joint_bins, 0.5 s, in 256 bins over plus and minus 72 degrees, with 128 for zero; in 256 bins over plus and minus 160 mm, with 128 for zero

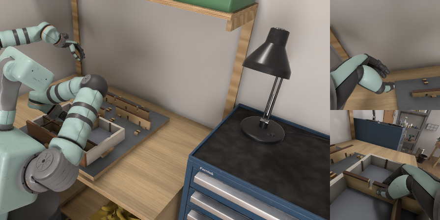R joints 141 16 -97 104 -133 139 -21, 449 27 79, 56 -2 -83, -2 -100 1, 3, tips 14 31 105, 14 46 106, 4 47 105. L joints 137 84 -104 83 -91 56 -134, 703 302 234, 21 -51 -84, -93 -38 0, 22, tips 13 -22 105, 18 -57 105, 3 -57 105. Torso joints 90. Base. Camera -238 -817 839, 72 46 -52, 58 -81 8

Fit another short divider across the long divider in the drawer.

125 126 127 128 127 126 131 0 126 120 132 128 133 131 128 130 129 128 128 128 128 128 128 128 70 128 128 128 128 128 128 128 128 128 128 128 128 128
